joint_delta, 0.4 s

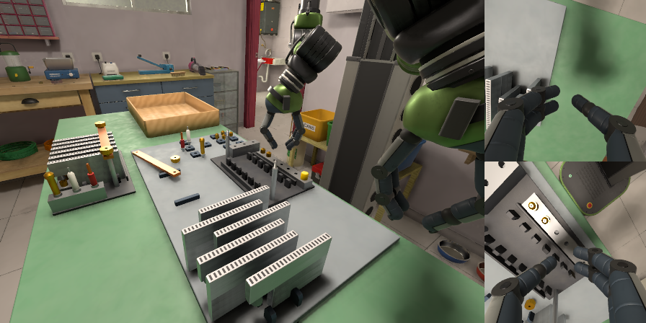R joints -49 6 90 -36 -89 -99, 412 67 106, -4 4 -100, -83 55 5, 22, tips 0 -20 145, 12 19 147, -12 19 146. L joints 16 14 91 -40 -97 -104, 523 418 179, 0 0 -100, -16 99 0, 16, tips 0 17 145, 12 -16 146, -12 -16 146. Torso joints 824. Base. Camera 804 479 348, -48 -74 -47, -85 53 2

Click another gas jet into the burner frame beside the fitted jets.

R612401595495536457502t500500501i500501500m500501501 L500500499500501500501t500500500i500500500m500500500 B500500500
